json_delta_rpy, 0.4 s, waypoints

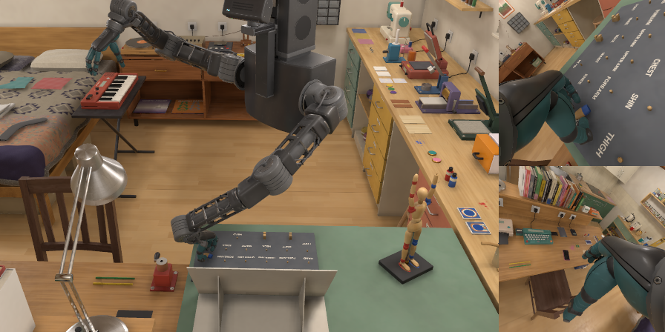R 478 -434 609, 0 0 -100, 100 0 0, 96, tips 15 -12 123, 21 106 124, 4 106 125, -13 107 122. L 455 66 14, -1 2 -100, 96 29 -1, 19, tips 17 -23 107, 17 -70 108, 6 -44 74, -10 -40 66. Base. Camera 1232 1101 1186, -59 -62 -52, -72 69 0

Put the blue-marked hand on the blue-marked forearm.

{"right": {"position": {"x": 0.2, "y": 0.1, "z": 0.9}, "thumb": {"thumb_x": 0.0, "thumb_y": 0.1, "thumb_z": 0.0}, "index": {"index_x": 0.0, "index_y": -0.1, "index_z": 0.0}}, "left": {"position": {"x": -3.0, "y": 5.6, "z": -8.0}, "rotation": {"roll": 0.1, "pitch": 0.6, "yaw": 0.5}, "thumb": {"thumb_x": 0.0, "thumb_y": -0.2, "thumb_z": 0.0}, "index": {"index_x": -0.4, "index_y": 0.0, "index_z": -0.7}, "middle": {"middle_x": -0.3, "middle_y": 0.0, "middle_z": -1.4}, "ring": {"ring_x": 0.0, "ring_y": 0.3, "ring_z": 0.1}}, "base": {"forward": -0.2, "left": -0.3, "turn_left": 0.0}}
